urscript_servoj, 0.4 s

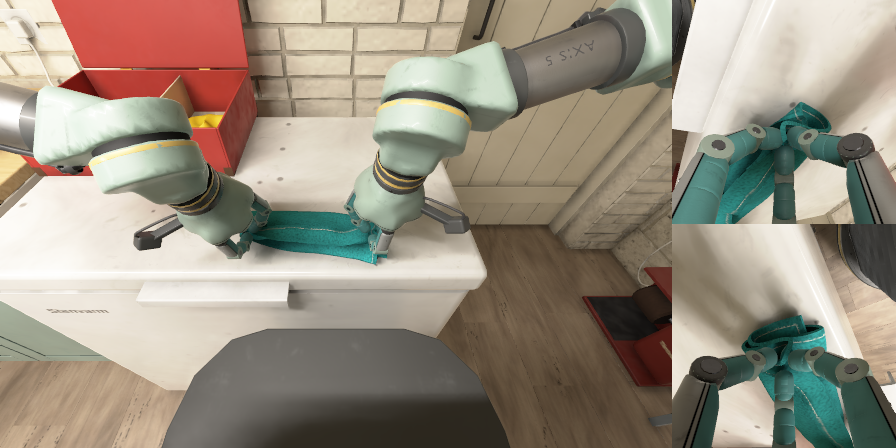R joints 119 25 -106 129 -110 84 138, 403 -60 49, 25 7 -97, -49 87 -7, 12, tips 0 -16 146, 11 7 145, -12 7 145. L joints 117 41 -105 141 -126 91 135, 405 144 47, 39 -7 -92, 47 87 14, 5, tips 0 12 144, 9 -5 143, -9 -5 143. Torso joints 217. Base. Head 0 48. Camera 104 0 401, 67 0 -75, 0 -100 0
servoj([2.0825, 0.4401, -1.8437, 2.2475, -1.9269, 1.4646, 2.4001]) # right
rq_move(233) # right
set_thumb([0.000, -0.016, 0.146]) # right
set_index([0.011, 0.007, 0.145]) # right
set_middle([-0.012, 0.007, 0.145]) # right
servoj([2.0459, 0.7142, -1.8293, 2.4648, -2.1917, 1.5859, 2.3516]) # left
rq_move(246) # left
set_thumb([0.000, 0.012, 0.144]) # left
set_index([0.009, -0.005, 0.143]) # left
set_middle([-0.009, -0.005, 0.143]) # left
set_torso([0.217])
set_base([0.000, 0.000, 0.0000])
set_head([0.0005, 0.8386])

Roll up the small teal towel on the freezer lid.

servoj([2.0599, 0.4518, -1.8229, 2.1494, -1.7783, 1.4880, 2.2447]) # right
rq_move(203) # right
set_thumb([0.000, -0.023, 0.147]) # right
set_index([0.019, 0.011, 0.147]) # right
set_middle([-0.020, 0.012, 0.147]) # right
servoj([2.0465, 0.7177, -1.8169, 2.4461, -2.1387, 1.5841, 2.3235]) # left
rq_move(198) # left
set_thumb([0.000, 0.023, 0.147]) # left
set_index([0.020, -0.012, 0.147]) # left
set_middle([-0.020, -0.012, 0.147]) # left
